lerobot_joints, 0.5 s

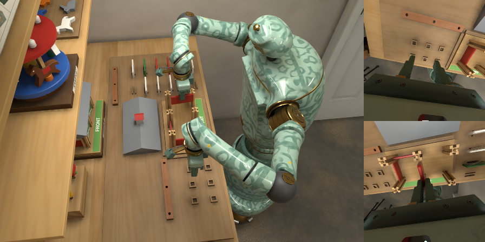R joints 116 10 -82 92 -118 125 37, 445 9 212, -1 0 -100, 7 -100 0, 7. L joints 136 66 -107 111 150 -123 86, 442 338 205, 1 0 -100, -1 -100 0, 46. Torso joints 260. Base. Camera 540 874 1193, -7 -60 -80, -99 11 0
{"right_j1.pos": 115.9, "right_j2.pos": 10.3, "right_j3.pos": -81.8, "right_j4.pos": 92.1, "right_j5.pos": -118.0, "right_j6.pos": 124.6, "right_j7.pos": 36.8, "right_grip.pos": 6, "left_j1.pos": 136.1, "left_j2.pos": 66.0, "left_j3.pos": -107.3, "left_j4.pos": 111.1, "left_j5.pos": 150.4, "left_j6.pos": -122.7, "left_j7.pos": 86.5, "left_grip.pos": 42, "t1.pos": 259.9, "forward.pos": 0.0, "left.pos": 0.0, "turn_left.pos": 0.0}

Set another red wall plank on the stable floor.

{"right_j1.pos": 113.5, "right_j2.pos": 8.1, "right_j3.pos": -82.0, "right_j4.pos": 91.2, "right_j5.pos": -119.9, "right_j6.pos": 123.0, "right_j7.pos": 42.5, "right_grip.pos": 0, "left_j1.pos": 136.1, "left_j2.pos": 66.0, "left_j3.pos": -107.3, "left_j4.pos": 111.0, "left_j5.pos": 150.4, "left_j6.pos": -122.7, "left_j7.pos": 86.4, "left_grip.pos": 42, "t1.pos": 260.0, "forward.pos": 0.0, "left.pos": 0.0, "turn_left.pos": 0.0}
